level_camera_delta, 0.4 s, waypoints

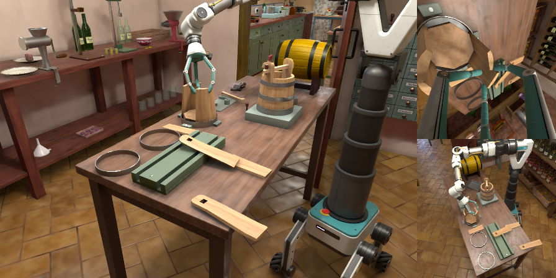R -30 365 1153, 14 80 -59, 18 -60 -78, 40, tips 0 -19 197, 28 9 199, -28 10 199. Base. Camera 517, 0 45 89, 100 0 0

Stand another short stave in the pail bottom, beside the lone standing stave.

R501511500500500500506t500486502i500506500m500506500 B500500500
